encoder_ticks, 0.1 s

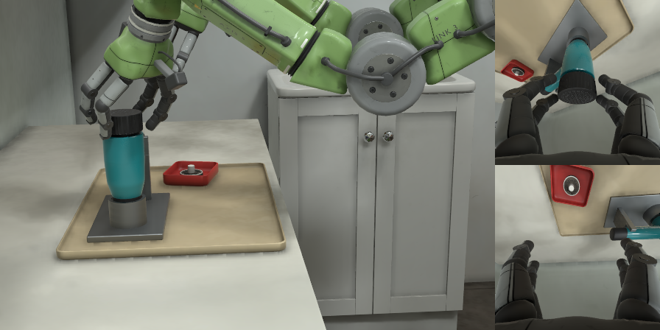R joints 4 -9 62 77 133 131 41, 580 -231 204, 44 -2 -90, 3 100 0, 126, tips 18 -75 147, 18 74 146, -18 74 147, -18 -74 146. L joints -10 17 31 77 155 124 15, 627 19 175, 33 -38 -87, 76 65 0, 63, tips 19 39 146, 18 -40 146, -18 -39 147, -18 40 147. Torso joints 715. Base. Camera 492 1083 384, -4 -96 -26, -100 5 -2
2097,1947,2757,2919,3567,3536,2509,126,18,-75,147,18,74,146,-18,74,147,-18,-74,146,1930,2238,2397,2922,3816,3453,2221,63,19,39,146,18,-40,146,-18,-39,147,-18,40,147,715,0,0,2048

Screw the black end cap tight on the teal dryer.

2097,1948,2756,2918,3567,3535,2510,126,18,-74,146,18,74,147,-18,74,147,-18,-74,146,1856,2199,2395,2989,3673,3406,2547,63,19,39,146,18,-39,146,-18,-40,147,-18,40,147,715,0,0,2048
